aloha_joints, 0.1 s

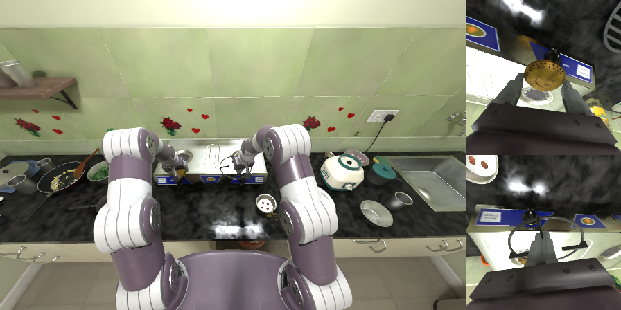R joints -15 42 1 97 -166 -24 166, 540 -33 199, 23 17 -96, -31 95 9, 3. L joints 12 32 20 93 1 14 0, 551 293 188, 36 7 -93, -22 98 -1, 76. Torso joints 790. Base. Head 0 46. Camera 26 0 848, 70 0 -72, 0 -100 0
[0.210, 0.563, 0.342, 1.617, 0.010, 0.241, 0.003, 0.81, -0.269, 0.741, 0.017, 1.696, -2.889, -0.421, 2.893, 0.04, 0.790, 0.000, 0.000, 0.000, -0.001, 0.798]

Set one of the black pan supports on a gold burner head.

[0.200, 0.722, 0.257, 1.403, -0.009, 0.365, 0.022, 0.70, -0.241, 0.583, 0.421, 1.346, -2.888, -0.499, 2.895, 0.00, 0.790, 0.000, 0.000, 0.000, -0.003, 0.798]
